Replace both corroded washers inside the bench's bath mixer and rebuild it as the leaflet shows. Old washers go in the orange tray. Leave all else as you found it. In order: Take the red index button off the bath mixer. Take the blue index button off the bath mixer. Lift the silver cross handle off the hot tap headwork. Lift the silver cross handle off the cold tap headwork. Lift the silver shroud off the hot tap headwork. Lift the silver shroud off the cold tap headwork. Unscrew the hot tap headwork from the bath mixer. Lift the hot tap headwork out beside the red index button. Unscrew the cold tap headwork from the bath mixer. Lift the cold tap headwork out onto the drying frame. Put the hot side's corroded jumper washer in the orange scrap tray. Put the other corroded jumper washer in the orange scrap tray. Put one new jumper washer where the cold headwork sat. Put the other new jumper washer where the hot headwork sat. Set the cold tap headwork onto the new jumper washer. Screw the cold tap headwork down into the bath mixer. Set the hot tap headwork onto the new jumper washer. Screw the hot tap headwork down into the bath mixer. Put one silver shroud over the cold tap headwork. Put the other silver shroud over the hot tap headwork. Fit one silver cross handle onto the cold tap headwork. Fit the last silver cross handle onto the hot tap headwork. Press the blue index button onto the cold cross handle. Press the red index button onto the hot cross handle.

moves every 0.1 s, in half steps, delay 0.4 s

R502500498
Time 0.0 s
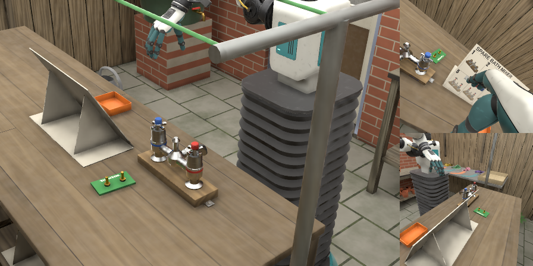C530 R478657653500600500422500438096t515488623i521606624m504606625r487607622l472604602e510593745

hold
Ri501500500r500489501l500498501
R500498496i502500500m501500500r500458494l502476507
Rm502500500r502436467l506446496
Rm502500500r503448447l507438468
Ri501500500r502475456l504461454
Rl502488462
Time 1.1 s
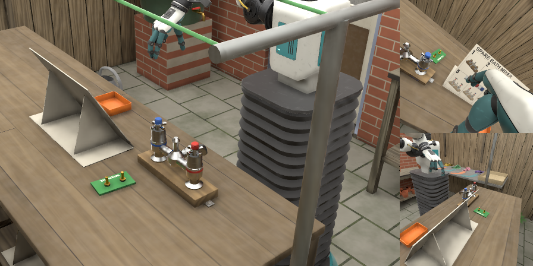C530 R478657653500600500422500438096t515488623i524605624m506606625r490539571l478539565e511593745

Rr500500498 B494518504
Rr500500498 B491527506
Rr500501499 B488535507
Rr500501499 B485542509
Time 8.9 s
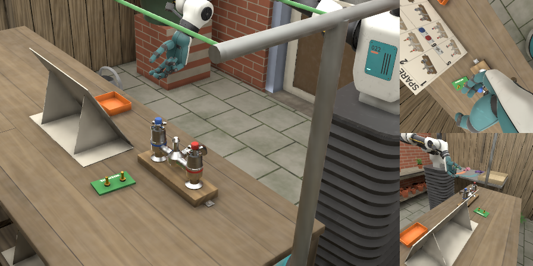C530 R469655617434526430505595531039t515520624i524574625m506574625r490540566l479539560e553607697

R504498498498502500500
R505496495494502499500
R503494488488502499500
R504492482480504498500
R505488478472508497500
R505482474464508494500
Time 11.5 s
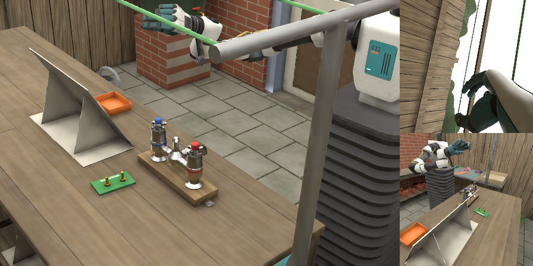C530 R464619609400502492504432427039t515520624i524574625m506574625r490540566l479539560e553673684

R488586480466518444500
R500596466481514443500
R512598453493508443500
R525594441501500442500
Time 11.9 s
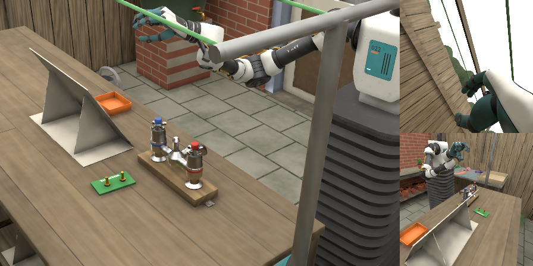C530 R459631611408539493463410476039t515520624i524574625m506574625r490540566l479539560e555685664

R538586432505494444500
R549578425508488447500
R557568424510482451500
R565556425511476455500
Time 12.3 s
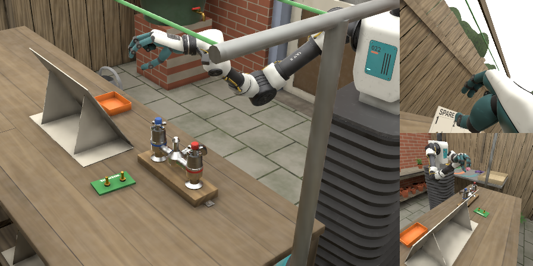C530 R460650603428569493432428487039t515520624i524574625m506574625r490540566l479539560e557689644

R569544428513474461500
R571534430512472465500
R570526434510472467500
R565518443509474471500
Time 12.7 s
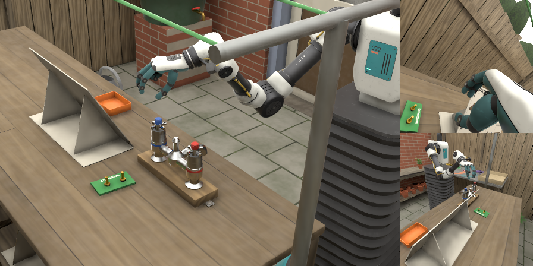C530 R471668588459591493413458475039t515520624i524574625m506574625r490540566l479539560e560689628

R560510453509476477500
R555506460506476481500
R548502467506480485500
R537502474505484489500
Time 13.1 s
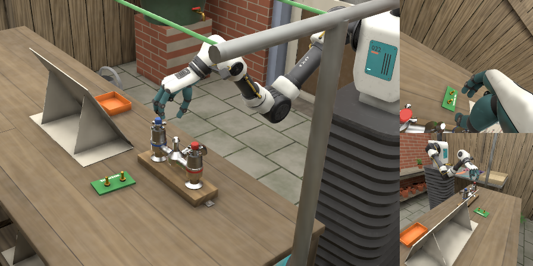C530 R487675574484599495412483455039t515520624i524574625m506574625r490540566l479539560e564687616

R526500481503488492500
R518498488500492496500
R511498495500496498500
hold
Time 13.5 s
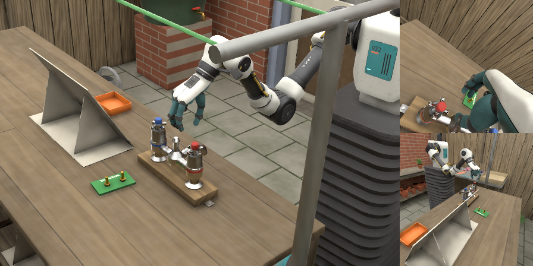C530 R498677566497600499419497441039t515520624i524574625m506574625r490540566l479539560e566685610

hold
hold
hold
hold
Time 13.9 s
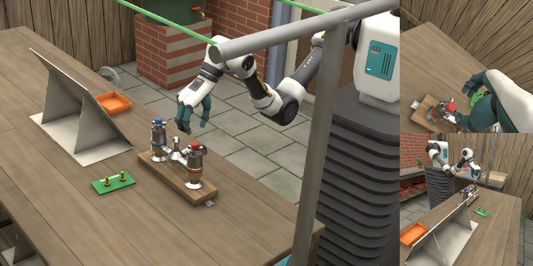C530 R500677564500600500422500437039t515520624i524574625m506574625r490540566l479539560e566684609

R502498502
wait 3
R504500498
R504502498e506496503
Re509490507
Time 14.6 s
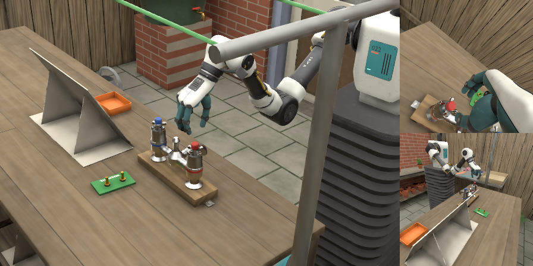C530 R500677565500600500422500437039t515520624i524574625m506574625r490540566l479539560e566684609

R502498500e511484509
R502500500e513484512
R502500500e511484509
Re509486507
hold
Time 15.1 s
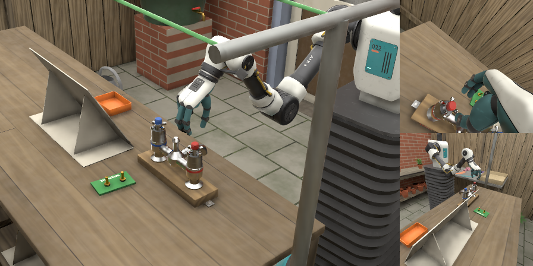C530 R500677564500600500422500437039t515520624i524574625m506574625r490540566l479539560e568682610

hold
hold
hold
hold
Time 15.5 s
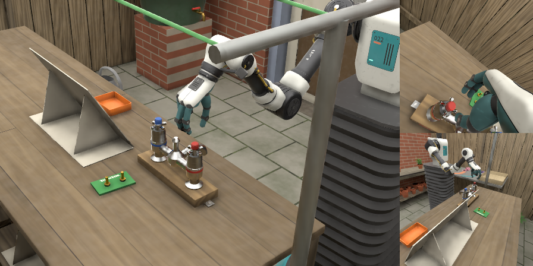C530 R500677565500600500422500437039t515520624i524574625m506574625r490540566l479539560e569680612

R505512495500502500500
R505528493
R505544493
R504550496
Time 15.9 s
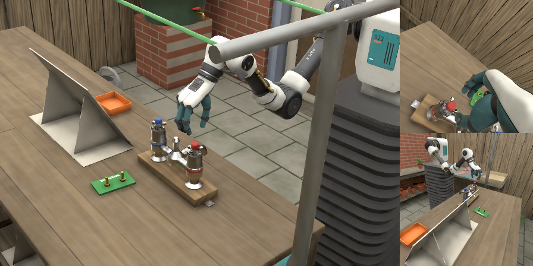C530 R500677564500600500422500437039t515520624i524574625m506574625r490540566l479539560e569680612

R504546498
R502534500
R502516498
hold
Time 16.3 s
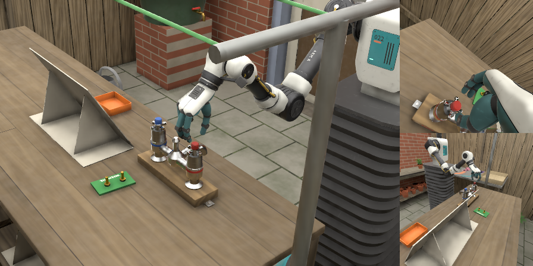C530 R501685563500600500422500438039t515520624i524574625m506574625r490540566l479539560e573684613

hold
Rt500505500i500495500m500495500
R502498500t500512500i500489500m500489500
Ri500489500m500489500
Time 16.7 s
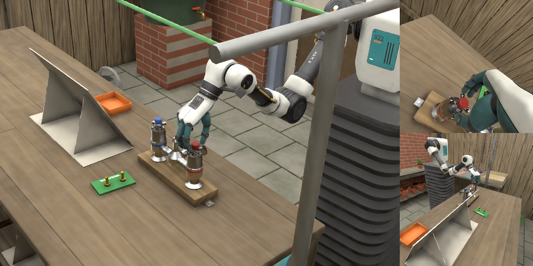C530 R501690563500600500422500438039t515520624i524574625m506574625r490540566l479539560e574685615

Rt500510500i500489500m500489500
Rt500501500i500499500m500499500r500500499l500500499
Rt501508497i499497498m500498498r500500498l500500498
Rt502518493i498494497m500494496r500500497l501500497
Rt502522491i498490496m500491495r500500497
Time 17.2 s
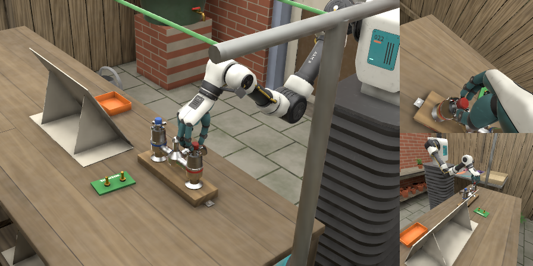C530 R501690563500600500422500438019t515530624i524564625m506563625r490540566l479539560e574685615

Rt502520492i499491497r500500497l501501497
Rt502521493i499489497m500490497r500500497
Rr500500497l500500498
Rt501521493r500500497l500500498
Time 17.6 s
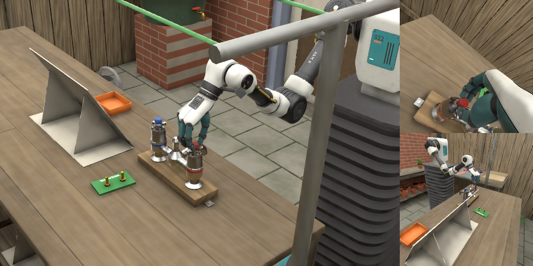C530 R501690563500600500422500438014t516532623i523562624m506561624r490540564l479539558e574686615

Rm499491496l500500498
R502494498r500501497l500501498
R502480498
R503464494
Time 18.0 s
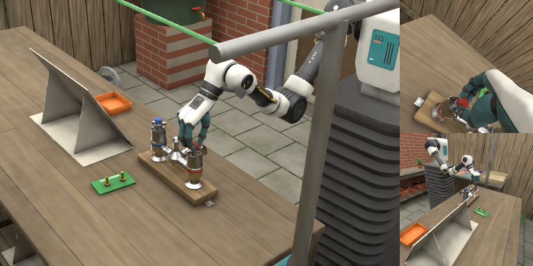C530 R501690563500600500422500438014t516532624i524561625m507561625r490540561l479540555e574686615

R506456470r500501498l500501498
R507468444
R507496420
R506530414t502521492r499501499
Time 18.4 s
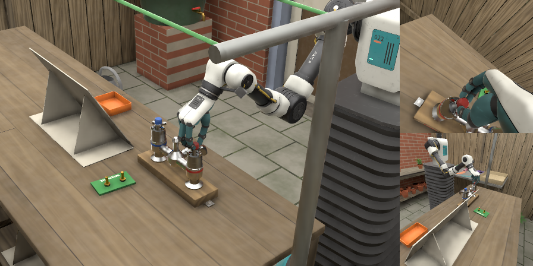C530 R500688563500600500422500438013t515532624i524561625m506561624r490541558l479541553e573684613

R507568428
R506588446
R507600459
R505602460
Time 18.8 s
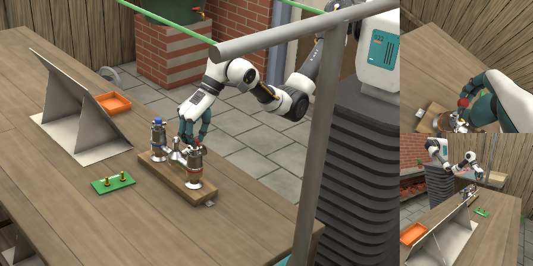C530 R501686549501600500422501438013t515533624i524561625m506561625r490542556l478541551e576678602

R504602462
R504596466
R505590476
R504582486
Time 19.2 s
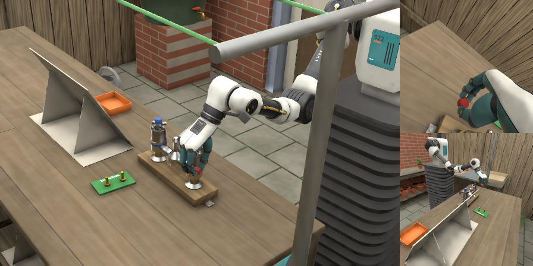C530 R502702539501600500422501438013t515533624i524561625m506561625r490542556l478542551e580679600

R502564496
R502544500t501516495i499493498m500492497r500501500
R502524502t500505498i500497499m500497499r500501500
R502506500t500499500i500501500m500501500r500499500
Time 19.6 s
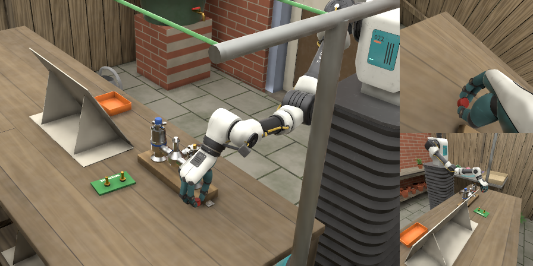C530 R502722533501600500422501438013t515533624i524561625m506561625r490542556l478542551e582679599

Rt500497500i500503500m500503500r500499500
R502496500t500496500i500505500m500505500
Rt500488500i500513500m500512500r500499504l500500503
Rt500490500i500511500r500499503l500499503
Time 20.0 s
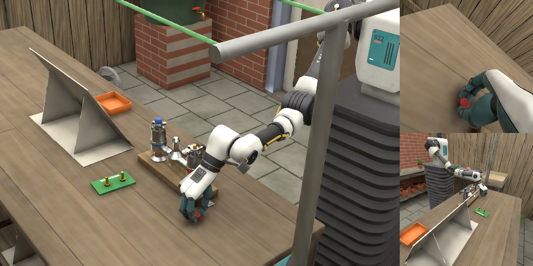C530 R502730533500600500422500438015t515532624i524561625m506562625r490543556l478542551e581680600

Ri500507500m500507500r500499507l501498506
Rl500499504
R502492500r500499504l500500503
R502470500r500500502l500500502
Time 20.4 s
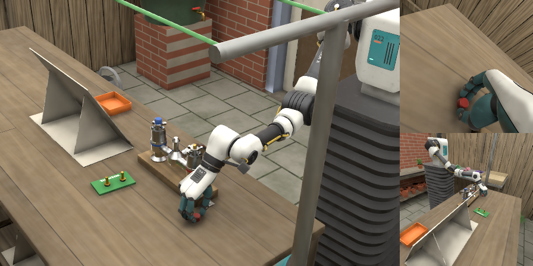C530 R502730533500600500422500438031t515524624i524570625m506570625r490541558l478541552e582680600

R502446502r500500502
R498426504r500500502
R495420509l501500501
R488418515
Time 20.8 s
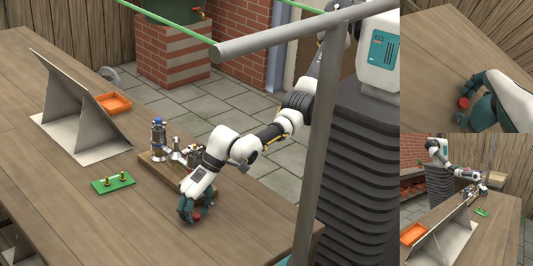C530 R502729533500600500422500438040t515520624i524574625m506574625r490540564l478540557e582680600

R481422524
R472422535l500499501
R462420546
R455422555
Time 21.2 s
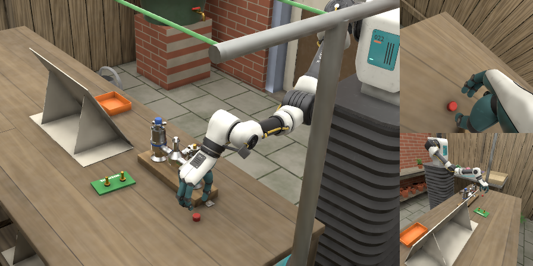C530 R501714534500600500422500438040t515519624i524574625m506574625r490540566l479540559e580678599

R452426561
R452428563
R452432565
R455440573
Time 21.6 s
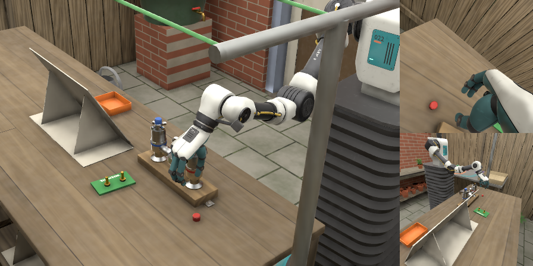C530 R495698542500600500422500438040t515519624i524574625m506574625r490540566l479539560e572675602

R460454584
R467472595
R474488600
R482500605
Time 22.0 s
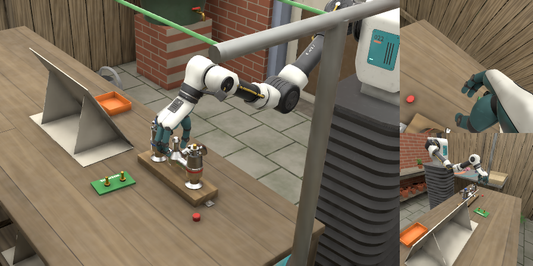C530 R484683555500600500422500438040t515519624i524574625m506574625r490540566l479539560e561670609

R484504603
R486508597
R488506587
R492504566
